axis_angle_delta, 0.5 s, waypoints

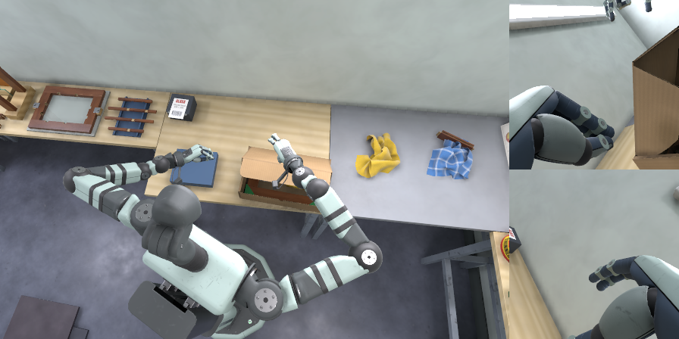R 512 23 368, 26 40 -88, 50 72 48, 70, tips 13 -2 105, 20 80 105, 6 81 105, -8 33 56. L 407 269 222, 47 -52 -71, -70 26 -66, 0, tips 13 -35 104, 20 -42 105, 5 -42 105, -8 -35 50. Base. Camera 69 -220 1397, 30 24 -92, 54 -84 -4

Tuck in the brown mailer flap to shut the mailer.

right position: 0.0 0.1 0.0; gripper: 7.0; thumb: 0.0 0.0 0.0; index: 0.0 0.0 0.0; middle: 0.0 0.0 0.0; ring: 0.0 0.0 0.0
left position: 0.1 0.0 0.0; rotation: 0.62 0.78 -0.02 0.1; thumb: 0.0 -0.4 -0.1; index: -0.1 0.2 -0.1; middle: 0.0 0.2 -0.1; ring: 0.0 0.0 0.0
base: -4.6 7.7 -6.6
